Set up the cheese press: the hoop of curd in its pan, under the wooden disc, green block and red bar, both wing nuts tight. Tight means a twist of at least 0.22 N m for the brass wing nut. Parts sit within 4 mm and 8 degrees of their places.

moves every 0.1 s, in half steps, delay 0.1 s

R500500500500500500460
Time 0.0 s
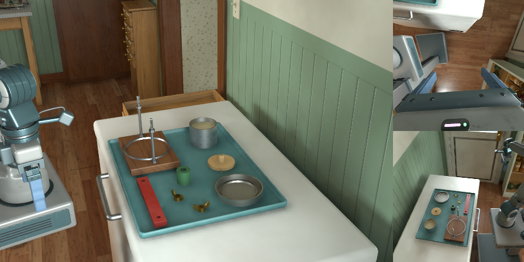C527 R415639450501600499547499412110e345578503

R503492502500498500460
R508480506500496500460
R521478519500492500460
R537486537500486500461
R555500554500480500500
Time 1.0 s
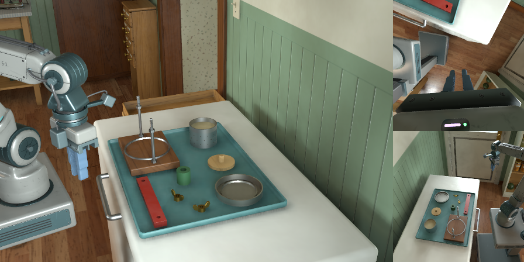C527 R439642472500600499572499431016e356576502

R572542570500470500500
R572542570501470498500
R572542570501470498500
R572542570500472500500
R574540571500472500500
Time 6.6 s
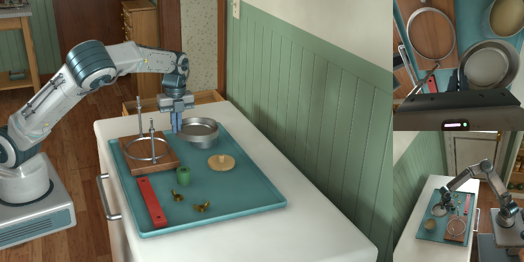C527 R481677594500600500595500531004e436596522

R401494541498500499500
R394498523
R391502508
R396514499
R404530495
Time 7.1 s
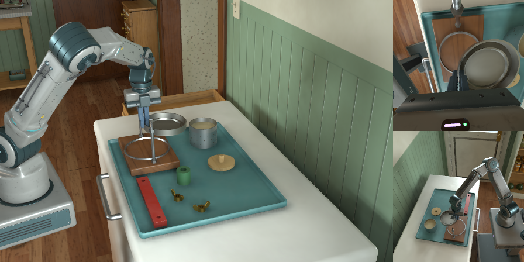C527 R451678602500600499595500531004e425584526

R424548496
R451560497
R476560499
R490546500
R497526500
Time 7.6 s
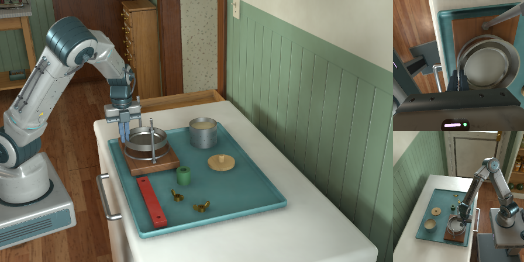C527 R439692602500600499595501531003e426584530

R500508500501500498500
hold
R501498498
hold
hold
hold
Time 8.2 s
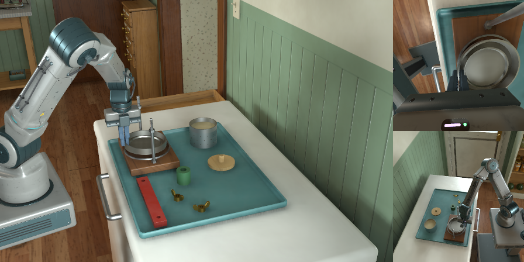C527 R439693602500600500595500531004e426584531

R503504502
R507512508
R507520508
R503522505
R502518501
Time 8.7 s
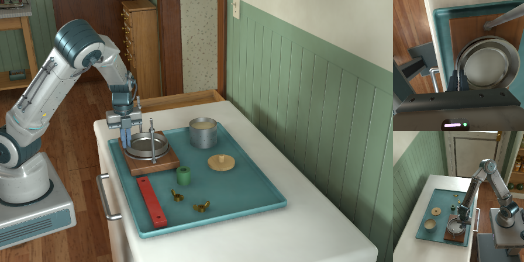C527 R440697603500600500595500530004e428586532

R500512500
R500508500
hold
hold
R498502499
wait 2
R498502499498500503540
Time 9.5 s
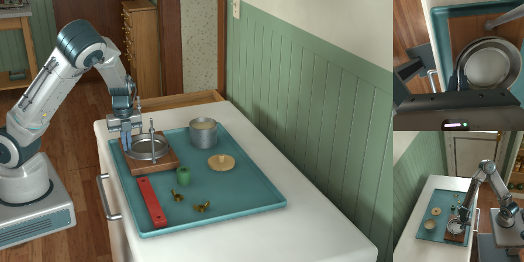C527 R440699603502600501595498531004e429586534

R498502499498500503540
R500502500500500503540
R500502500502500501540
R500500500500500500540
R500498500500500500526
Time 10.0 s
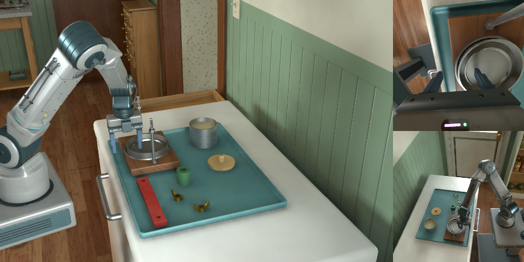C527 R440699603500600501595500530084e430587533

hold
hold
R500492500
R500478500
R506458502
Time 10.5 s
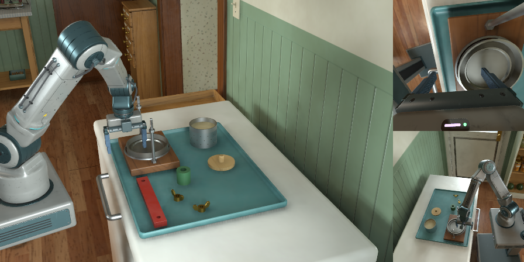C527 R440698603500600501595500531110e429586532

R515440507e474484487
R538438517
R562448529
R584462539
R599476543
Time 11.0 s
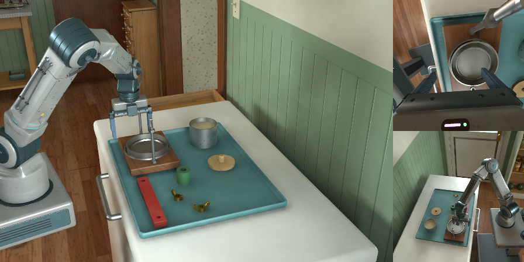C527 R450684607500600501595500530110e430587532

R602486545498498499500
R604492547
R602494548
R605496548
R605498548
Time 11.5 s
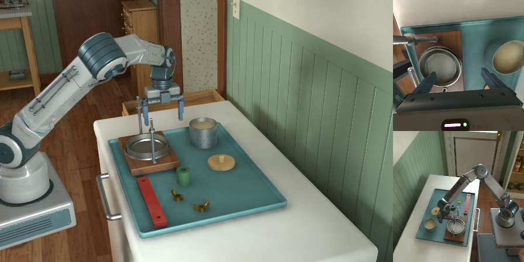C527 R477680619500600500595500531110e444601543

R605502548
R598508544
R587516541
R565522531
R539526518
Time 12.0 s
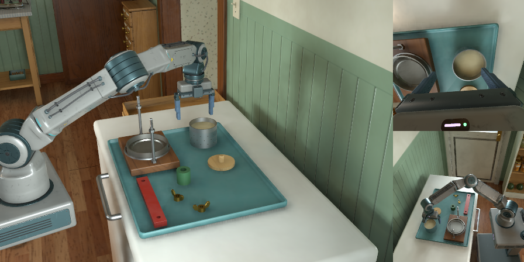C527 R501682629500600500595501531110e453614557

R518520507
hold
hold
hold
hold
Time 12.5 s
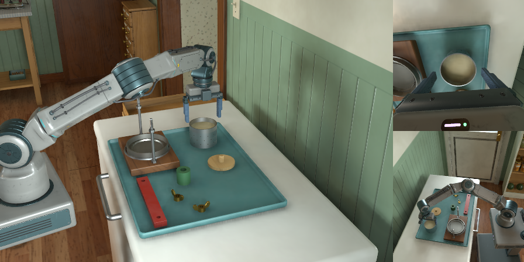C527 R506686632500600500595500531110e455619561

hold
R498512499e500498500
R498526496e502504497
R498540496e505512497
R500546497e508518496
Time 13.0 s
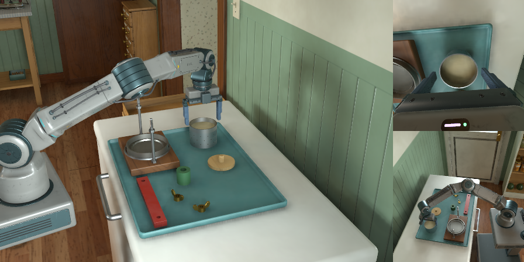C527 R506689631501600500595500531110e455619560

R500540500e507514498
R500528500
hold
R500504500
hold
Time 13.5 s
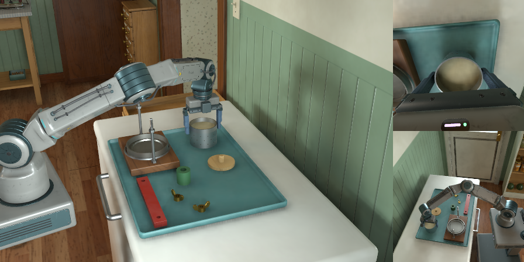C527 R506697631500600500595500531110e456622560

hold
R500498500502502501460
R500498500502502501460
R500500500500500500460
R500500500500500500490
R500492500500500500490
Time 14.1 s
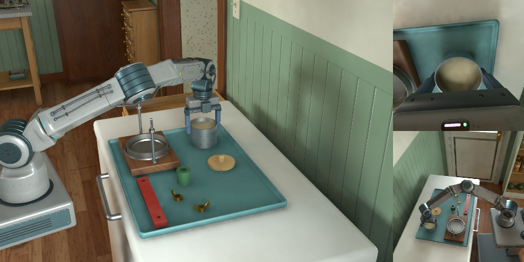C527 R506697631500600500595500531100e456623560

R498478499500500500490
R492456497
R480436489
R458432479
R432442466
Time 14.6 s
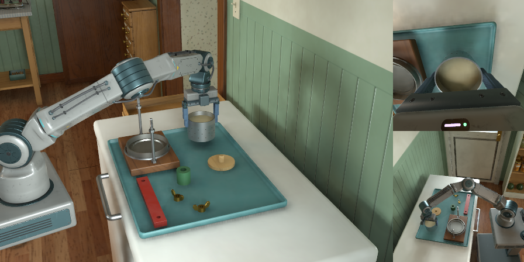C527 R503688630500600500595500530100e455618558

R414456457
R405468452e455428438
R399474453e448430443
R398476452e444434445
R401478452e443440450
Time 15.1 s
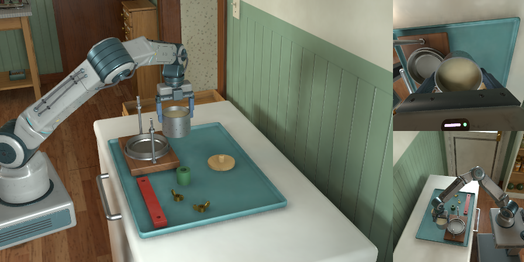C527 R479679619501600501595499531100e444600543

R404480454e442446454
R417492460e449458465
R435510469e465474477
R459524480e486490489
R483528492e501502498
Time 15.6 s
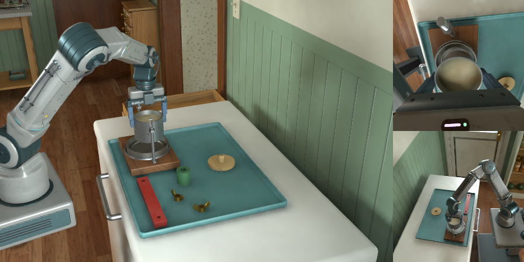C527 R458679609500600500595500531100e431588532

R497520498e508506503
R498508499500498500500e503504502
Re500500503
hold
hold
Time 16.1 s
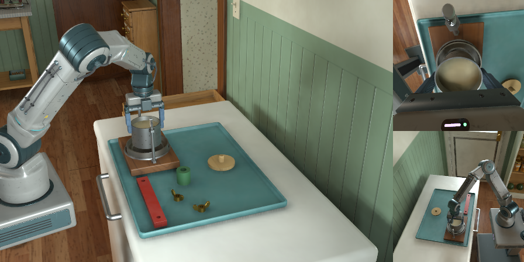C527 R457683608500600500595500531100e431588532

hold
hold
R500508500
R502520501
R500524500
R500520500
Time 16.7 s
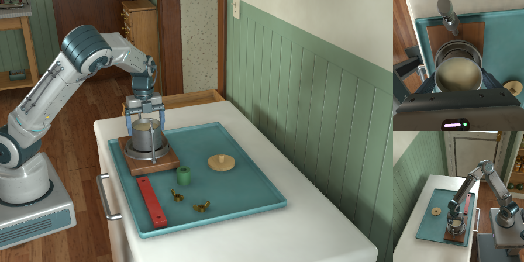C527 R457686608500600500595500531100e432589532

R498510499
hold
hold
R500500500500500500510
hold
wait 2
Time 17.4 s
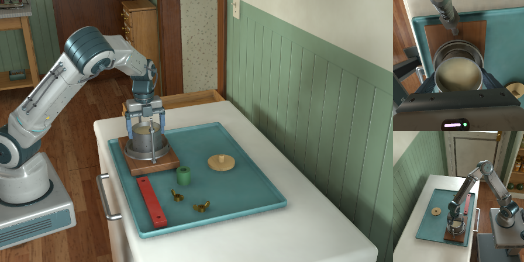C527 R457688608500600500595500531100e434591533

hold
hold
R498492499
R498480499
R500462500
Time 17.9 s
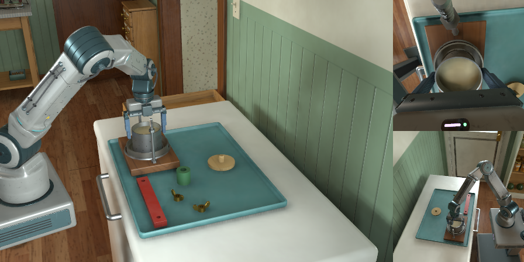C527 R457687608500600500595500531110e433590533

R503442500
R515438497
R532450492
R554470487
R577492480
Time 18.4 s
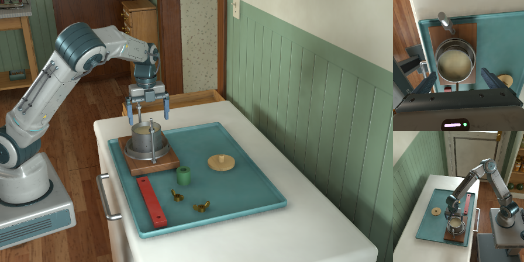C527 R463674607500600500595500531110e430588530

R593508477
R600520474
R600524474
R600526474500502500500
R601526473
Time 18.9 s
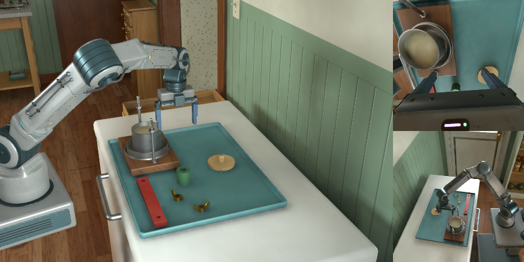C527 R486677600500600500595500531110e439597528

R601526476
R600528474
R597534475
R584544478e534550522
R564552484
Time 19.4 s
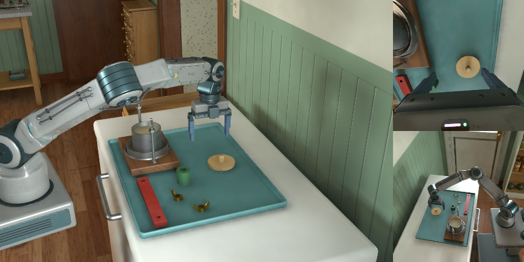C527 R512685593499600500595501530110e451612531

R539550493
R518540497
R506524499
hold
R499502502
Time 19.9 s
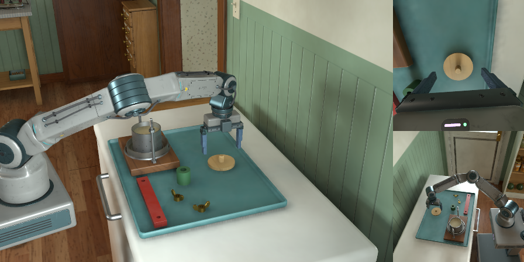C527 R520696591500600500595500530110e456621534

hold
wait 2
R500508497500500500460
R499520494500500500460
R499532494500500500460
R500534497500500500466
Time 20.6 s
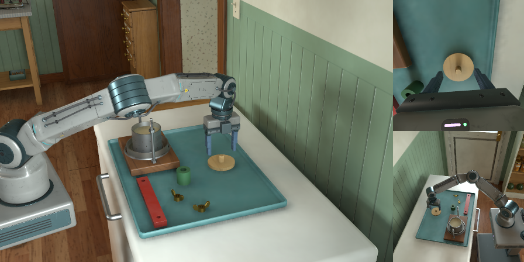C527 R520698591500600500595500531070e456621533

R500528500
R499520502
hold
R500504500
hold
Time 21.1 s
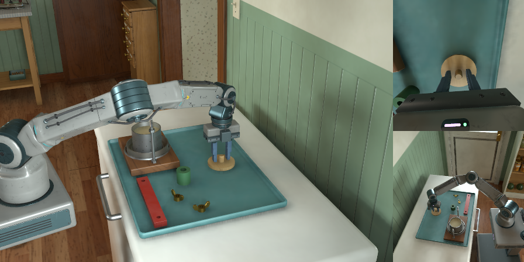C527 R520704591500600500595500530036e457624533

hold
hold
R500500500500500500464
hold
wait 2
R500492500
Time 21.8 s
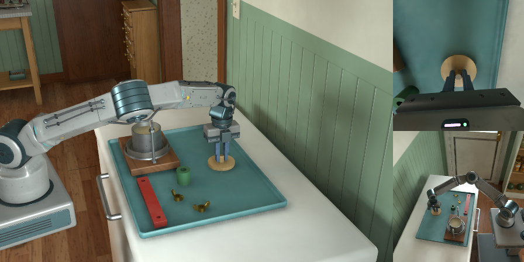C527 R520704591500600500595500530017e457624533

R500480500
R494460501
R485440503
R465428508
R442428515
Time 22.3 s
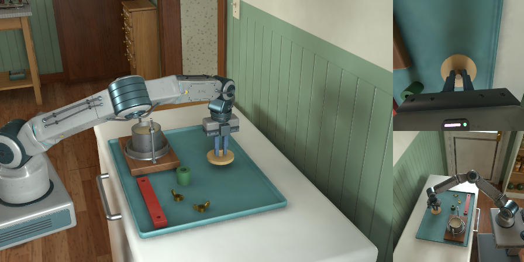C527 R518695591500600500595500530017e454618532

R425434520
R416442522
R410450523e455436492
R407454523
R406456525
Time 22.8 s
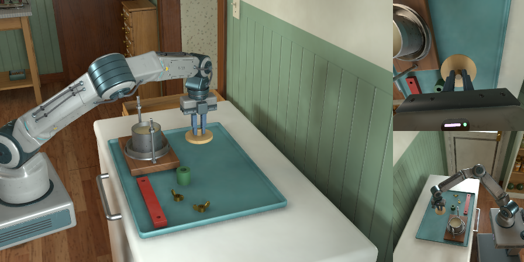C527 R499680596500600500595500531017e445604529

R406458525
R406460525
R405464527500500500500
R408472526
R413482523
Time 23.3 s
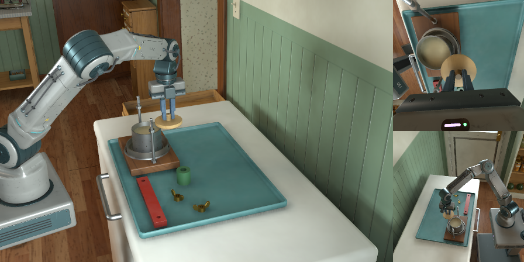C527 R474669603501600500595499531017e432590528

R428500520
R450520514
R470532509
R488532503
R497522500
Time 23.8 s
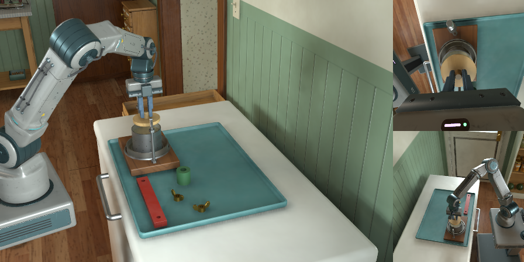C527 R457671608500600500595500531017e427585530

hold
R500502500
hold
hold
hold
R500508500
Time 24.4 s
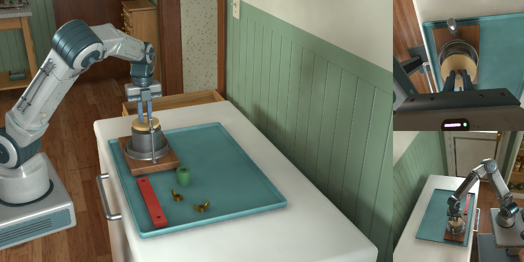C527 R457674608500600500595500531017e428586531

R500516500
R500524500
R501526498
R500522500
R500514500
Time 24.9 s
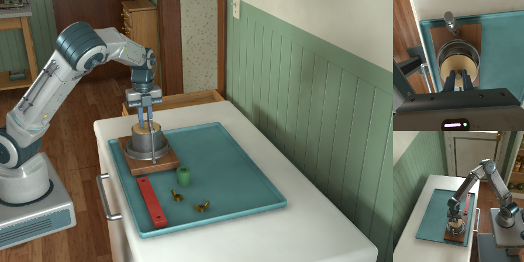C527 R457680608500600500595500531017e430587531

R498508499
hold
hold
hold
R500500500500500500540
R500500500500500500540
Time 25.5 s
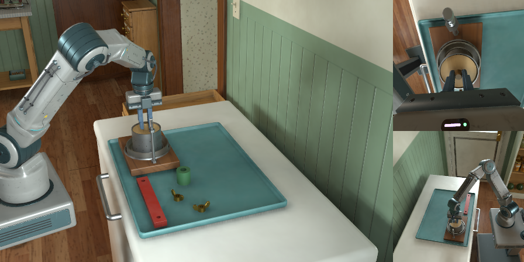C527 R457681608500600500595500531017e430588531

R500500500500500500540
hold
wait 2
R500492500
R500480500
R502468494
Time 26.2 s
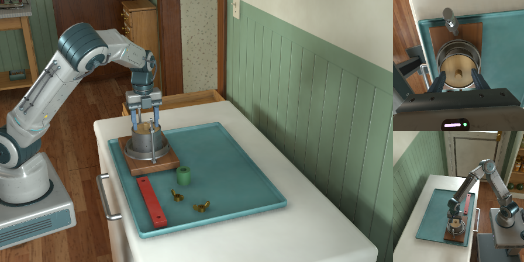C527 R457680608500600500595500531062e430587531

R504460488
R511464470
R517478447e470486464
R523494423e470492451
R528506410
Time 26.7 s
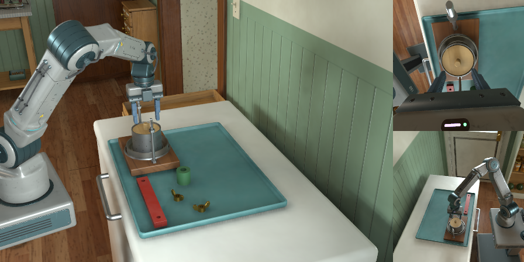C527 R459672602500600500595500531062e425585526

R533516404
R541520407
R550522415
R563526425
R574532439
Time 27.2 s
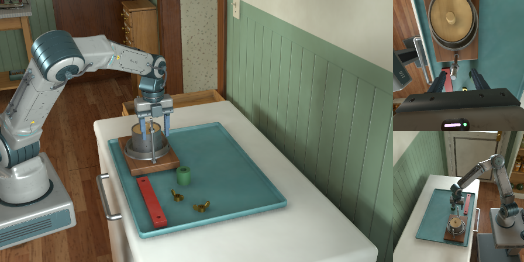C527 R469676577500600500595500531062e421587510

R580540457
R571548472
R552556483
R530552491
R512540497
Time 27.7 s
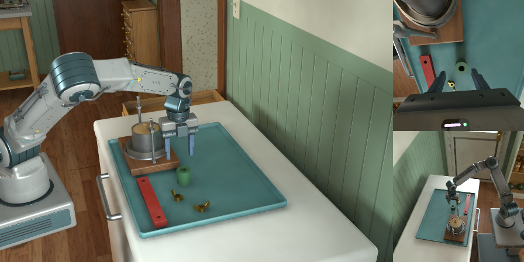C527 R487687566500600500595500530062e431599506

R504524498
R500510500
hold
hold
hold
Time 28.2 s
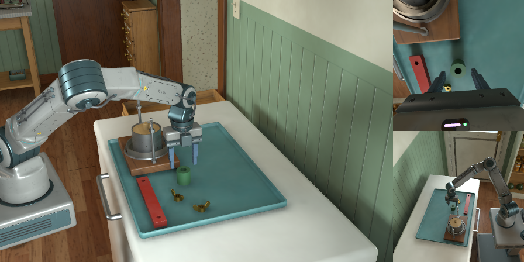C527 R489694566500600500595500530062e434602506

hold
R500510500
R498524499
R498538499
R498544499500502500500
R501536498
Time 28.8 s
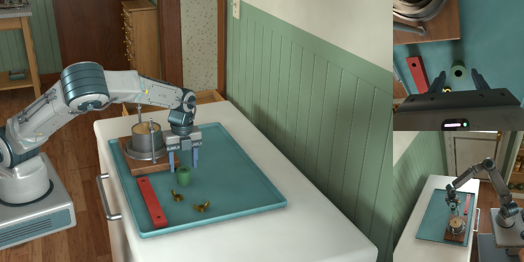C527 R488698565500600500595500530062e435604505

R501524498
R500512500
hold
hold
hold
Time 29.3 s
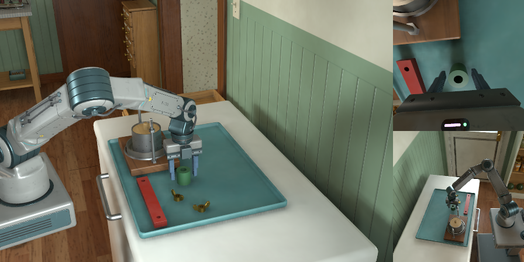C527 R489704565500600500596500530062e438606505

R500498500500500500460
R500500500500500500460
R500500500500500500460
R500500500500500500490
R500492500500500500490
R500480500500500500490
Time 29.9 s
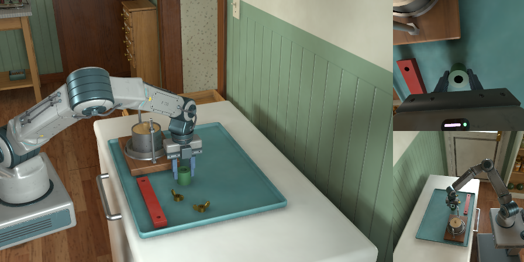C527 R489703565500600500596500530043e437606505

R499460502
R498440506
R496422515
R494410526
R489410543
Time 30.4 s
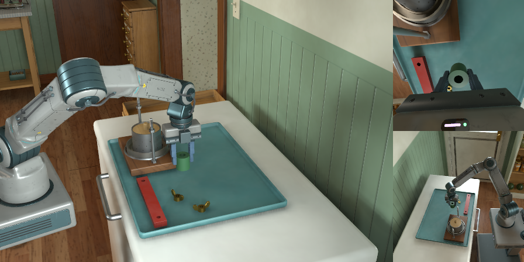C527 R488689567500600500596500530043e433601506

R484418559e485464539
R480430571e491468547
R476438578
R471444582
R462448580
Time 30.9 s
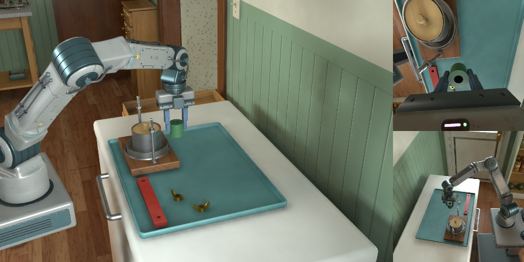C527 R482668587500600500595500530043e430591519

R447452570
R434458555
R428470540
R432488525
R446512516
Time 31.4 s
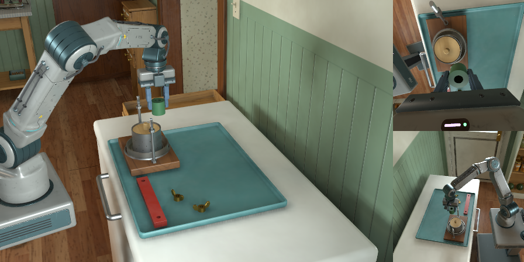C527 R465659601500600500595500530043e423584525

R464534510
R481542505
R492536501
R497524500
hold
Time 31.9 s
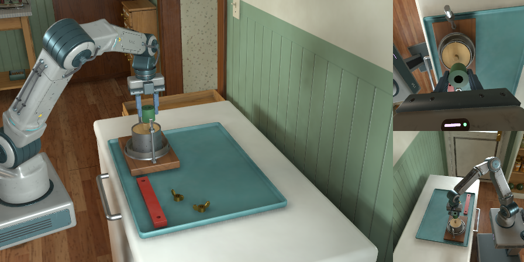C527 R460667602500600500595500530043e424584526

hold
hold
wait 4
R494502511
R488504521
R483510528
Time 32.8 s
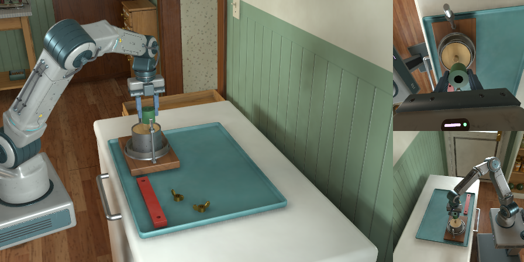C527 R460668603500600500595500530043e424584526

R484518526
R489532517
R497540508
R500536500
R500524500
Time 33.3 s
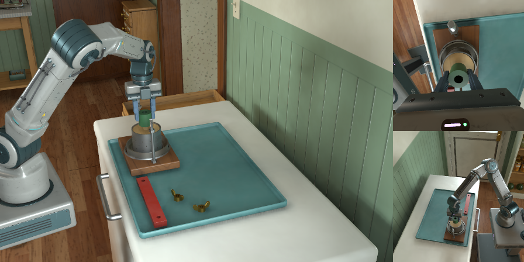C527 R457674608500600500595500530043e428586531

R498512499
hold
hold
R500502500500500500519
hold
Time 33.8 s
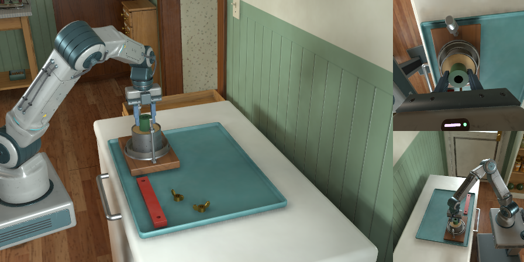C527 R457677608500600500595500530043e429587531

hold
hold
R500490500
R500476500
R502460497
